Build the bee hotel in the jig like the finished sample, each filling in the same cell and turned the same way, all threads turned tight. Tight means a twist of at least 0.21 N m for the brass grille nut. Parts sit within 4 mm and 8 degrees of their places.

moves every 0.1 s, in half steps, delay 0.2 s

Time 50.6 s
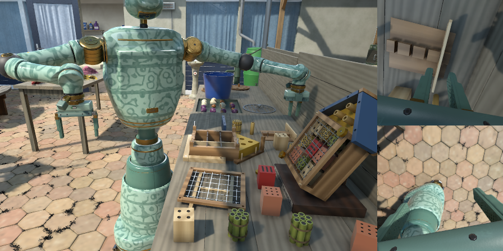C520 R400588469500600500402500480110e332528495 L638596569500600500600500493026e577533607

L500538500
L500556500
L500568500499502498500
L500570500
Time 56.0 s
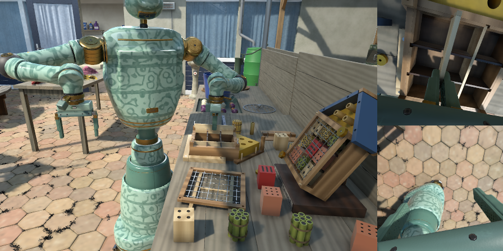C520 R400588469500600500402500480110e332528495 L532603531500600500492500400005e567560594

L500502500
L500506500501500497500
L500510500
L500510500
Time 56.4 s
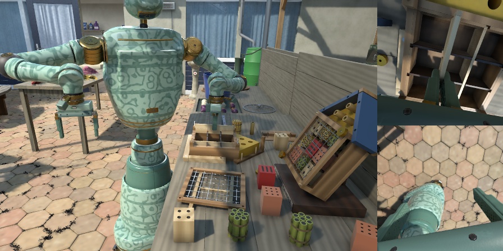C520 R400588469500600500402500480110e332528495 L532604531500600500492500400005e567560594

L499510503
L499510503
L500510500
L500510500
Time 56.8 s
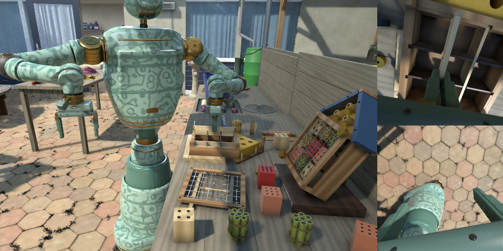C520 R400588469500600500402500480110e332528495 L532606531501600500492500400005e566561594

L500510500
L498512501
L498512501
L500510500
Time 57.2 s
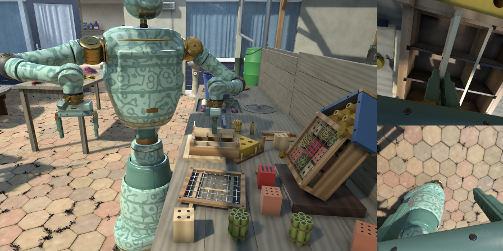C520 R400588469500600500402500480110e332528495 L532609531501600500492500400005e565562595

L500510500
L500510500
L501510502
L499510503
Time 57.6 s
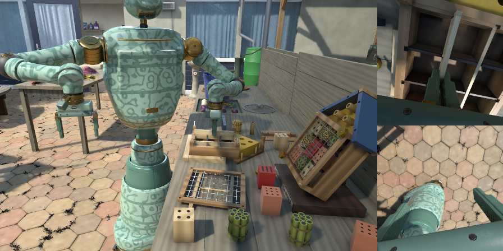C520 R400588469500600500402500480110e332528495 L532611531501600500492500400005e564564595

L498510501
L500512500
L500514500
L498514501
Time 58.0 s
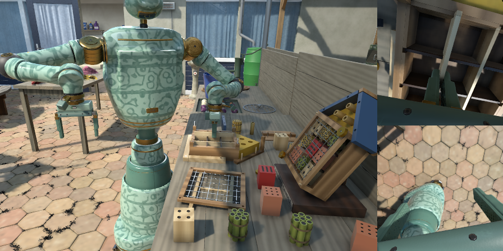C520 R400588469500600500402500480110e332528495 L532613531503600500492500400005e563565596

L500498500
hold
hold
hold
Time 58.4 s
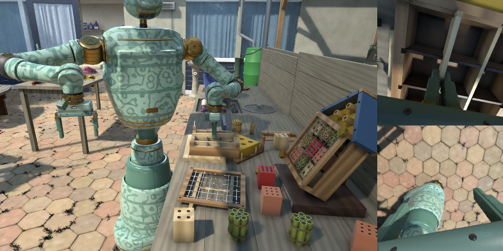C520 R400589469500600500402500480110e332528495 L532614531502600500492500400005e563565596

L501498502499500498500
hold
L500496500501500502500
L500492500501500504500
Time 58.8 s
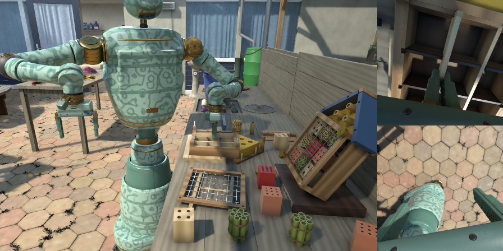C520 R400588469500600500402500480110e332528495 L532614531501600500492500400005e564565596

L500490500501500504500
L498490501501500504500
L500494500501500504500
L500502500
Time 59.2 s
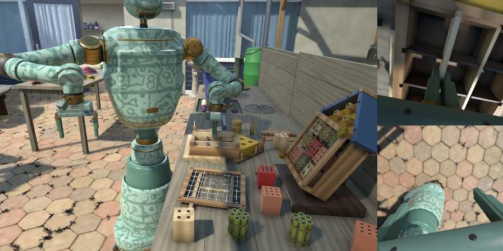C520 R400588469500600500402500480110e332528495 L532612531499600500492500400005e564563596

L500508500
L498510501
L498510501
L500512500
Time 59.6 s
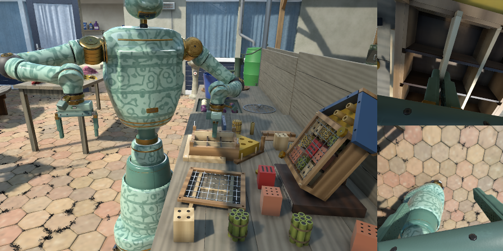C520 R400588469500600500402500480110e332528495 L532613531497600500492500400005e564564597

L500512500
L501510502
L501510502
L500510500
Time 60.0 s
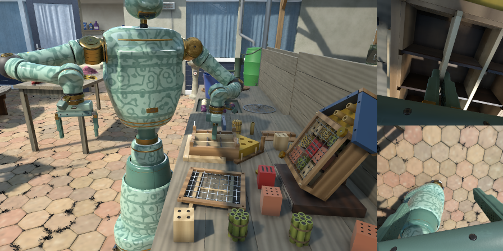C520 R400588469500600500402500480110e332528495 L532616531497600500492500400005e563565597

L498510501
L498510501
L500510500
hold
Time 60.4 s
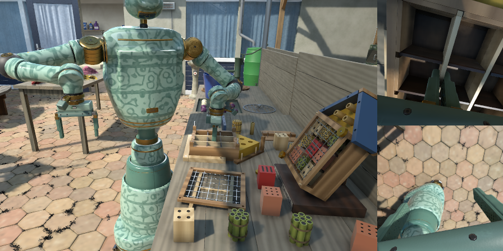C520 R400588469500600500402500480110e332528495 L532618531497600500492500400005e562566598

hold
L500500500
hold
hold
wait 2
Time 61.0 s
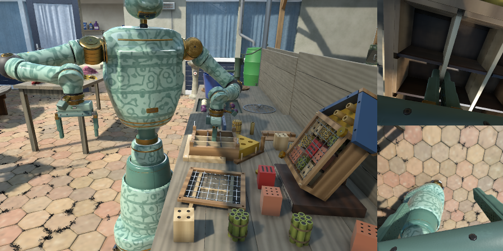C520 R400588469500600500402500480110e332528495 L532619531497600500492500400005e562566598

hold
L500500500500500500511
hold
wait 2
L499488503
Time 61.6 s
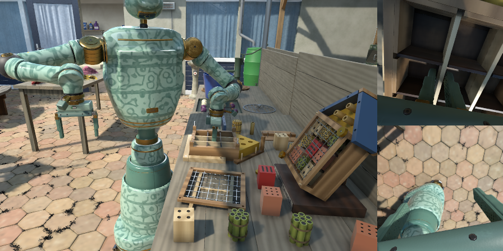C520 R400588469500600500402500480110e332528495 L532619531497600500492500400016e562566598

L499470503
L500448500
L502430499
L512422499
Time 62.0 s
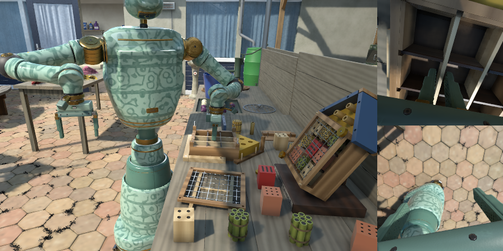C520 R400588469500600500402500480110e332528495 L532613531497600500492500400016e565563596

L533420500501500497500
L559438499501500494500
L585470499499500491500e518464524
L600492499499498491540e509476532
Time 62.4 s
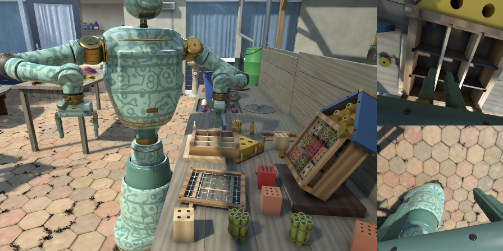C520 R400588469500600500402500480110e332528495 L539597531499600500492500400016e572552595

L605500500501498490540e507480532
L607500499499498488540
L607502499498498487520
L607500499498498487500
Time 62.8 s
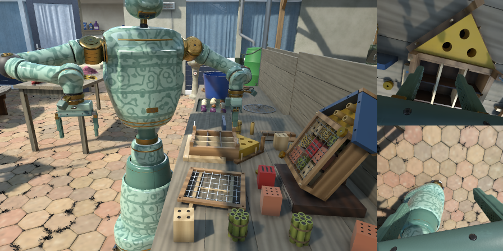C520 R400588469500600500402500480110e332528495 L561596531506600500494500400071e573547601

L607500499499498488500
L607500499499498488500
L606500497498498487500
L602498498498500487500e497510492
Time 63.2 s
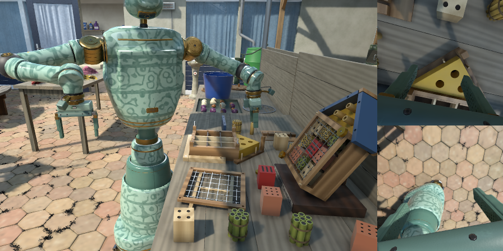C520 R400588469500600500402500480110e332528495 L584596531514599500495500400076e574545603

L597500498499500488500
L581500499501498490500
L559500499499498491500
L535500498
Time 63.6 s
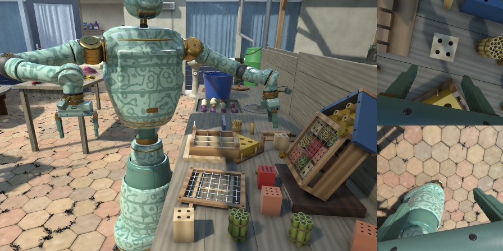C520 R400588469500600500402500480110e332528495 L604595531521598500496501400076e574546601

L514500500
hold
hold
hold
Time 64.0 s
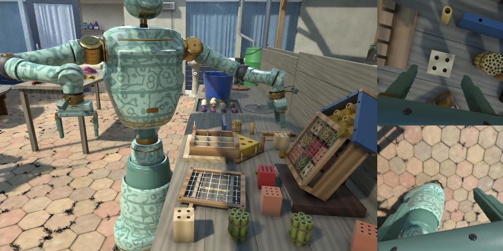C520 R400588469500600500402500480110e332528495 L609595531524597499496500400076e574547600

L506518498
L511538498
L513556498
L512560499
L506552498
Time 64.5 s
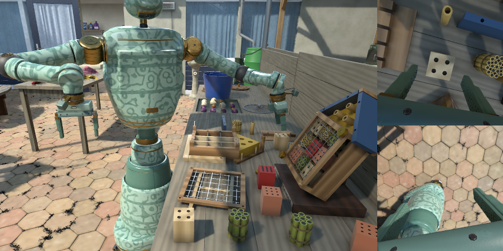C520 R400588469500600500402500480110e332528495 L611601530524597499496500400076e572550599

L502538499
L498520501499500498500
hold
hold
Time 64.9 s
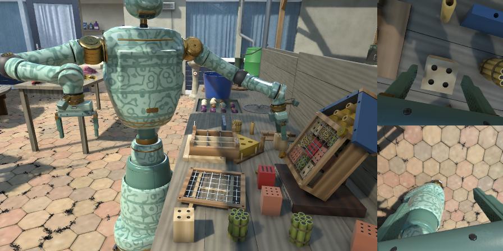C520 R400588469500600500402500480110e332528495 L612611530524597499496500400076e571554597

hold
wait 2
L500498500500500500460
L500498500500500500460
L500500500500500500460
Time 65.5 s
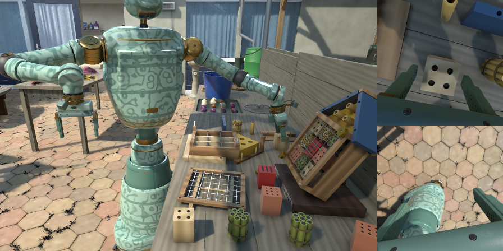C520 R400588469500600500402500480110e332528495 L612611530524597499496500400070e571554598

L500500500500500500490
L501490502500500500490
L501474502500500500490
L500450500
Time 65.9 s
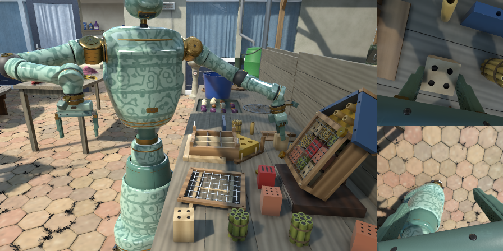C520 R400588469500600500402500480110e332528495 L612611530524597499496500400052e571553598

L500426500
L500410500
L497398499500498500500
L485408503500490500500
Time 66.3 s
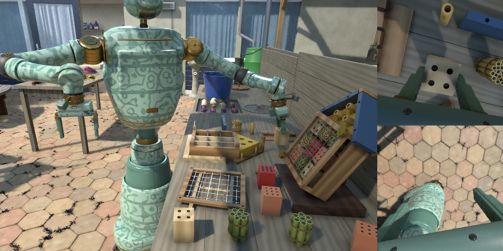C520 R400588469500600500402500480110e332528495 L612599530524597499496500400052e574547599

L467434505500476500500
L452462508500466500500
L448484508501464502500
L446496509501462502500
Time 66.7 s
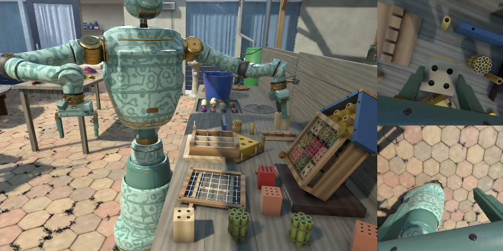C520 R400588469500600500402500480110e332528495 L607583531525597501508499400052e576540600

L446500509501462502500
L446500509502462499500
L445498508502462499500
L445498508500462500500
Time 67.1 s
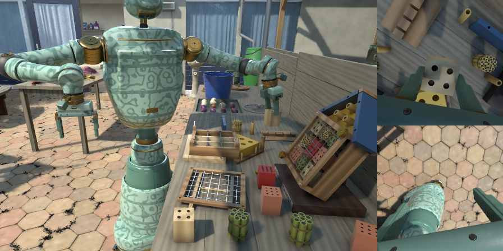C520 R400588469500600500402500480110e332528495 L596582533523597508535500406052e577537599

L446500509501462502500
L446500509501462502500
L445498508500462500500
L445498508500462500500
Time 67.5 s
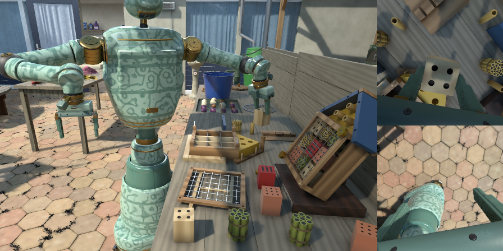C520 R400588469500600500402500480110e332528495 L584582534520597515560500420052e578535598

L445498508501464502500
L445498508501464502500
L447498506500462500500
L447500506500462500500
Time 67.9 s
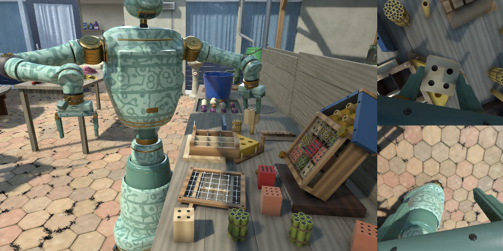C520 R400588469500600500402500480110e332528495 L572582535515597519579500439052e578534595

L445500508500462500500e499502484
L445498508500462500500
L445498508500464500500
L447504506501464502500
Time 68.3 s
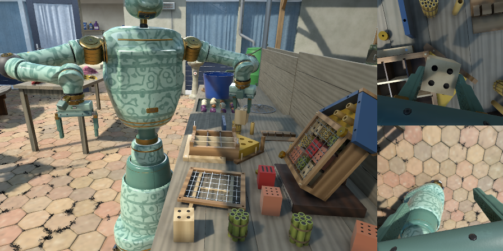C520 R400588469500600500402500480110e332528495 L559582537509597523594499467052e579533592

L450518504501466502500
L462530504498474501500
L481538503498486501500
L494530502
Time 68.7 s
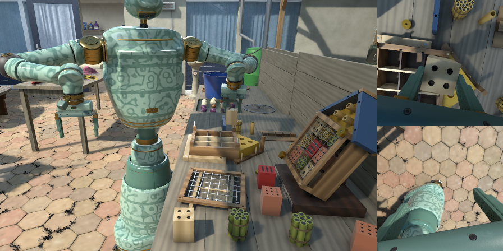C520 R400588469500600500402500480110e332528495 L550585538503597524599500488052e578535590

L498514501
hold
hold
hold
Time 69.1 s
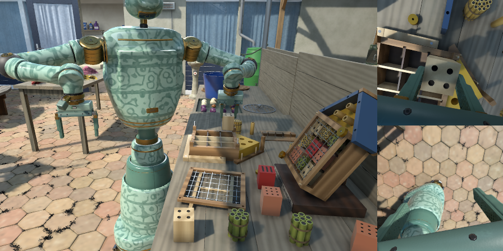C520 R400588469500600500402500480110e332528495 L548590538502597524600500492052e578537590

hold
L500500500
L497504499499500498500
L497514499
L500524500
L501528502
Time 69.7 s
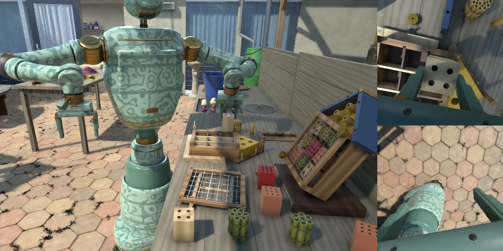C520 R400588469500600500402500480110e332528495 L548591538502597524600499492052e577538590

L498528501
L498524501
L498522501
L500526500
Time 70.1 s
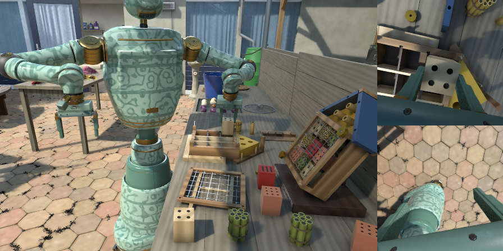C520 R400588469500600500402500480110e332528495 L548597538502597524600499492052e576541590

L500532500e492524506
L500536500
L498538501
L498530501
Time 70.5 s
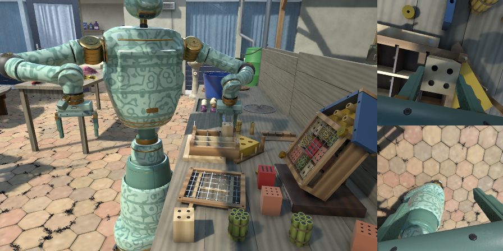C520 R400588469500600500402500480110e332528495 L548604538502597524600500492052e575545591

L498518501498498501500
L501508502
L501502502500500500500
hold
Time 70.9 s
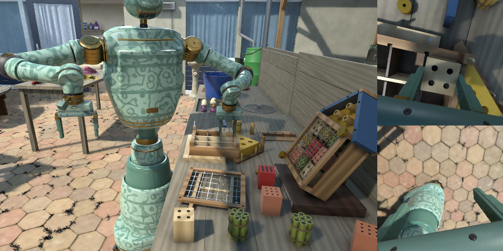C520 R400588469500600500402500480110e332528495 L548609538502597523600500493052e574548592

hold
L500500500
hold
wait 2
L500498500
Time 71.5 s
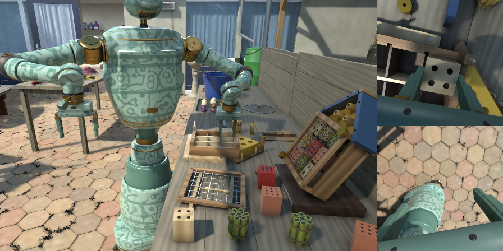C520 R400588469500600500402500480110e332528495 L548609538502597523600500493052e574548591

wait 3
L498500501500500500510
L500500500500500500508
L500496500
L501478502
L501458504
